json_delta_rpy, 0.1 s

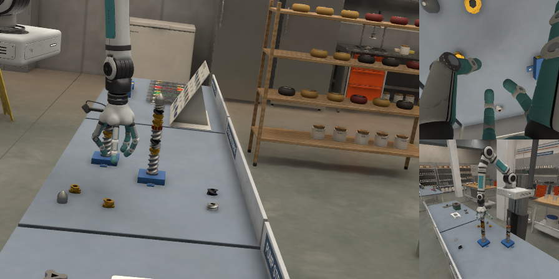R 426 -3 146, 4 7 -100, 87 49 7, 50, tips 0 -33 146, 112 -36 130, 19 27 146, -19 26 146, -113 -37 129. Base. Camera 824 -1738 677, -7 97 -25, 99 10 13

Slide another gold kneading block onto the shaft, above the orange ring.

{"arm": {"position": {"x": 3.2, "y": -17.6, "z": -13.6}, "rotation": {"roll": -0.9, "pitch": 0.6, "yaw": -0.2}, "grip": 0.32}}
